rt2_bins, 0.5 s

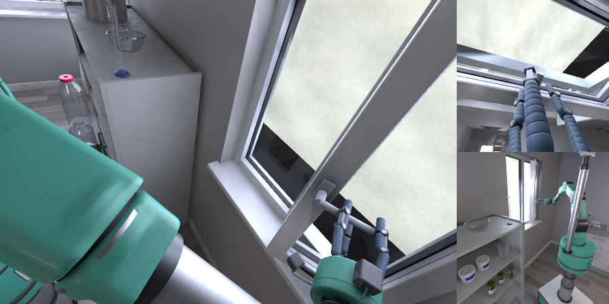R 960 -194 1422, 69 72 0, 62 -60 -50, 64. Camera 563 -367 1803, 26 69 -68, 97 -19 18

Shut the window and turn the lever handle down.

0 128 128 128 128 128 128 231
